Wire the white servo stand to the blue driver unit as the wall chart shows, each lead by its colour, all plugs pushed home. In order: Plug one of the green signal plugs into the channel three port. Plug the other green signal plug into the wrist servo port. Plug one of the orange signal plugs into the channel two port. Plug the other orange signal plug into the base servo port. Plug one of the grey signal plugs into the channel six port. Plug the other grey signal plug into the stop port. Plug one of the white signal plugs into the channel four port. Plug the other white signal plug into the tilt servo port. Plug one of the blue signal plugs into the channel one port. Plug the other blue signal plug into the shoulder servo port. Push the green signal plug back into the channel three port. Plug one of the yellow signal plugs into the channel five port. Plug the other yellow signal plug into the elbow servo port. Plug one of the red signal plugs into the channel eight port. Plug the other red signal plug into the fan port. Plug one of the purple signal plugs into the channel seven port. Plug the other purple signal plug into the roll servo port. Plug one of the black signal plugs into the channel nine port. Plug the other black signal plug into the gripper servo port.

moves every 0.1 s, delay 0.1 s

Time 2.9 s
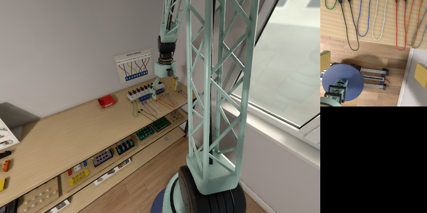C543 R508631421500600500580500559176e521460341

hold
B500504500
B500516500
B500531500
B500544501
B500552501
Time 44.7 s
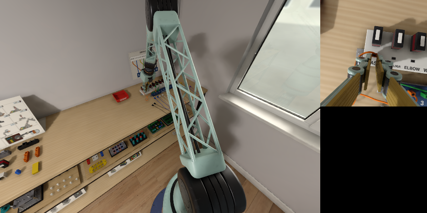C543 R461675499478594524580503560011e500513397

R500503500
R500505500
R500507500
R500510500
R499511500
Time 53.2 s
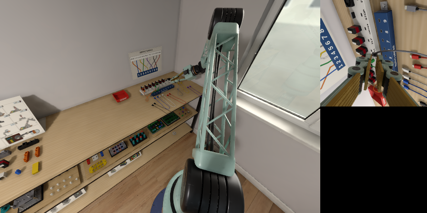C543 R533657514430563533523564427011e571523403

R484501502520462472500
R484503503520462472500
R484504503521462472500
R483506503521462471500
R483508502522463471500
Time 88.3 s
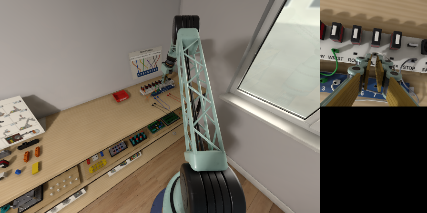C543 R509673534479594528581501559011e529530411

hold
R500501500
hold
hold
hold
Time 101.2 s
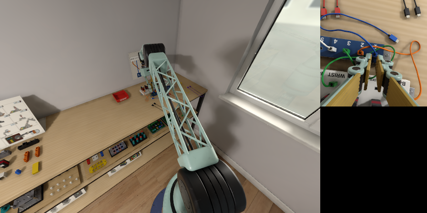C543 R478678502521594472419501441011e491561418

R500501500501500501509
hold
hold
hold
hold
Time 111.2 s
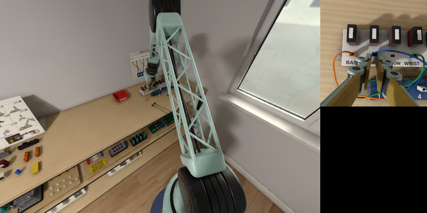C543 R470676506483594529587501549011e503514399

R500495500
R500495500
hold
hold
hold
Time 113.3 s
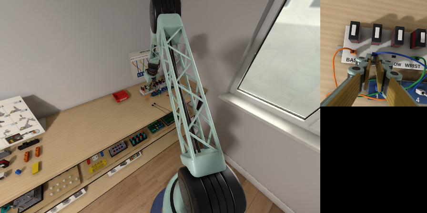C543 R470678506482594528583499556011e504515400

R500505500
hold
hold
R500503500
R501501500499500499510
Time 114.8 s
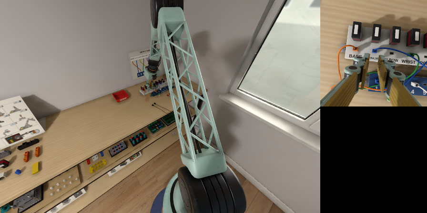C543 R472668503482594528583499556020e505508395

R506470492
R504481494
R501493498
hold
hold
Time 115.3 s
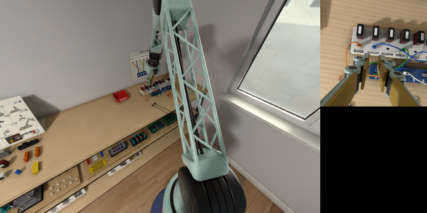C543 R475655499482594528583499556020e508498387

hold
B500498500
B500490500
B499477500
B499463500
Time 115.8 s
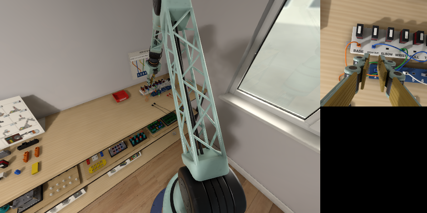C543 R475654499482595528583499556020e508498388

B500455500
B500455500
B500463500
B500478500
hold
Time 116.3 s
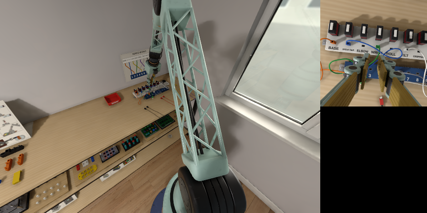C543 R475654499482595527583500556020e508499388

hold
hold
hold
hold
hold
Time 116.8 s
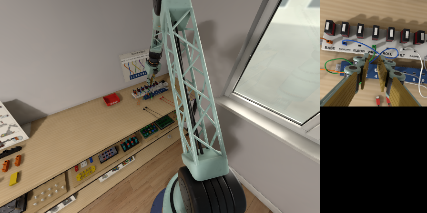C543 R475654499482595527583499556020e508499388

hold
R501501498496500500500
R502504496491500500500
R503510493483501500500
R503515490477501500500
R504517489474502498500
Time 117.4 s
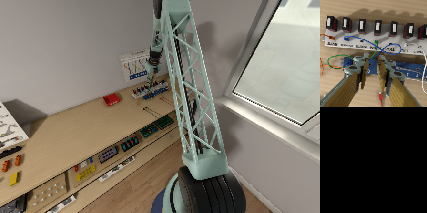C543 R476656497482597515583506555020e509503392

R505517488474502497500
R505516488475502496500
R505516489477502495500
R504516490478502494500
R504516489479502494500
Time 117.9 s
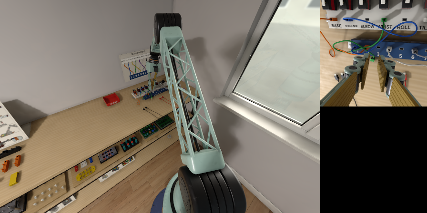C543 R478664491488596473586523545020e507531409

R503519489482501494500
R502520489486501495500
R501518492
R501513495
R500505497
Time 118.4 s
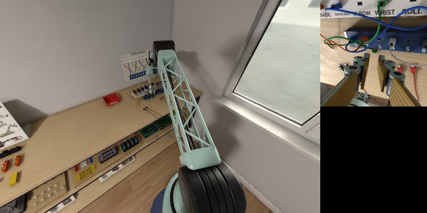C543 R480673486495586449590526536020e504558420

hold
hold
hold
hold
hold
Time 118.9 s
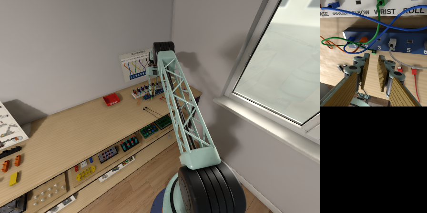C543 R480674486495586449590526536020e504559420

hold
R499500499
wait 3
R500504498
R499509495499501499500
R499513492500502498500
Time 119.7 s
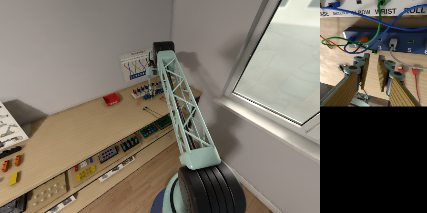C543 R479675485495586449590526536020e504559420

R499514492
R499509493500501499500
R499507497
hold
hold
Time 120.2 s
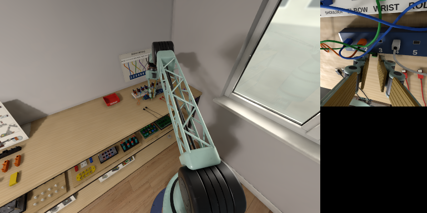C543 R479681481496586448591525533020e503559420

R500500500500500500480
hold
hold
hold
hold
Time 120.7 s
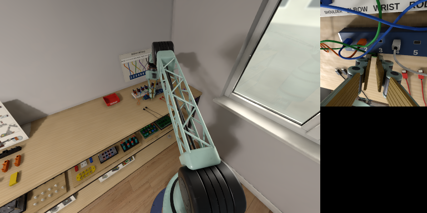C543 R479681481496586448591525533011e503559420

hold
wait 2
R500495500503499501500
R500490501507498502500
R500482501512498503500
R500479502516497504500
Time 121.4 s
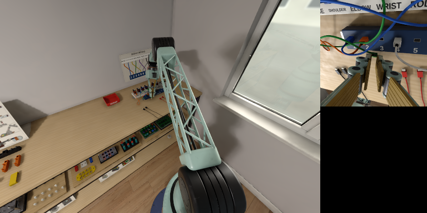C543 R479679481495587451590525536011e503553418

R500478503519496504500
R499480505522496505500
R499484506522496506500
R499486507523496506500
R499490508523496506500
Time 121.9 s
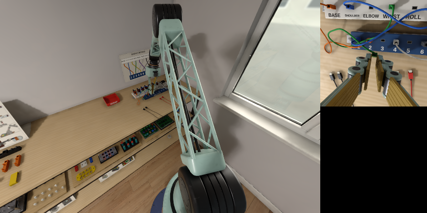C543 R479670483489598482585518549011e506520403

R499493508522496506500
R499496507521496506500
R499500506519496505500
R500504505516497504500
R501513505510499503500
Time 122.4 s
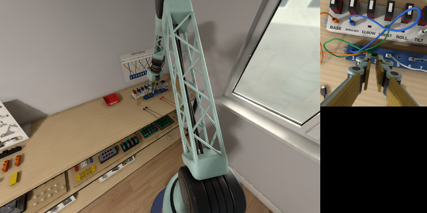C543 R478667488479595522579504561011e510501390

R501519504505499502500
R500517503
R500510500
R500504499
R500502500
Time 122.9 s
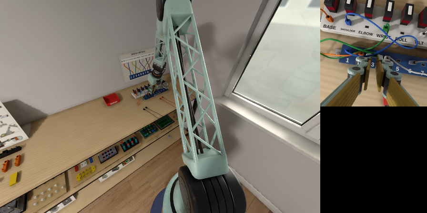C543 R478674489476593528578501562011e511503392

hold
hold
hold
hold
R500503500
R500505500
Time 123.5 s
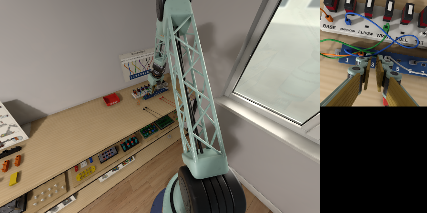C543 R478674489476593528578501562011e511504392

R500505500
R501503500
R500503500
R500504500
R500505500
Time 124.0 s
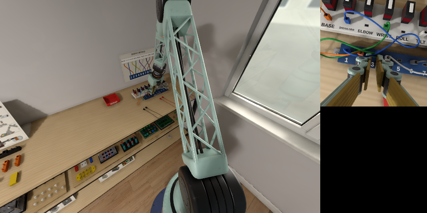C543 R478676489476593528578501562011e511505393

R500507500
R500510500
R500510500
R500508500
hold
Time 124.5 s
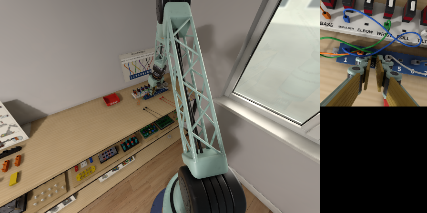C543 R478678489476593529578501562011e511506394

hold
R500504500
R500502500499500499510
R500501500499500499509
hold
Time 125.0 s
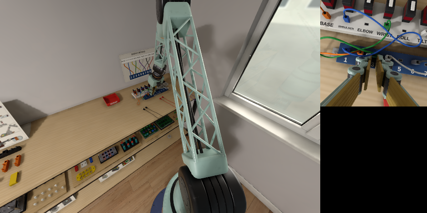C543 R478678489476593528578501562011e511506394

hold
R500501500
R502494498
R505485495500501500500
R509468492499502501500
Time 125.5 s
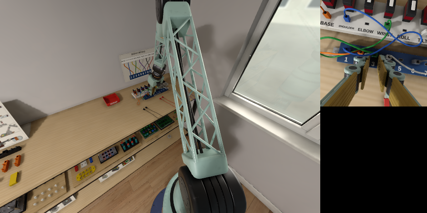C543 R478677488476593528578501562020e511505393

R513457490497505503500
R521455495492517509500
R528462503486529516500
R531476514482536521500
R530487520481539524500
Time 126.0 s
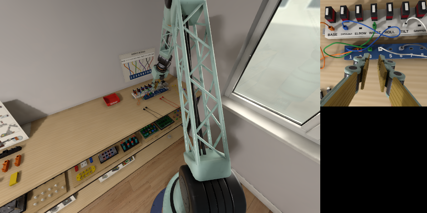C543 R486659485473592527588512546020e520493385

R529495524481541525500
R530497524482541526500
R529497524483541527500
R529499525484541527500
R529500524485541528500
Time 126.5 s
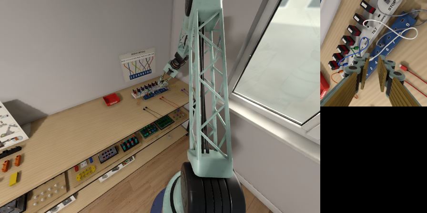C543 R503653497450583525573556460020e540501391

R529501525486541529500
R529502525487540529500
R529504525489540529500
R529506523491539529500
R528509522492537528500
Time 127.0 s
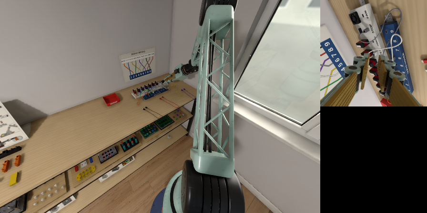C543 R517654509439566544502557418020e556509396

R527511523494535527500
R526514522495534526500
R526517522497533525500
R525522523498532524500
R525528524499531523500
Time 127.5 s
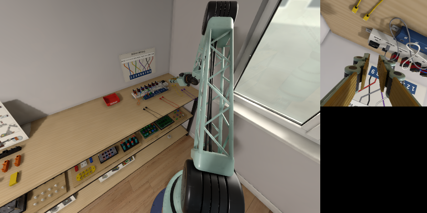C543 R532660522451544576425523438020e562520403

R517532520500524516500
R508532515501515509500
R501525510
R499517506501504500500
R499507502
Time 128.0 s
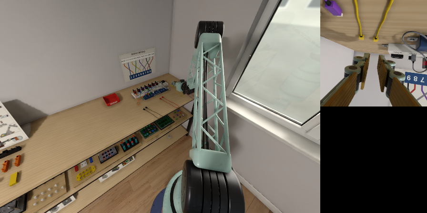C543 R540675531468535588406499467020e559536412

hold
R500501500
R500501500500500500500
hold
hold
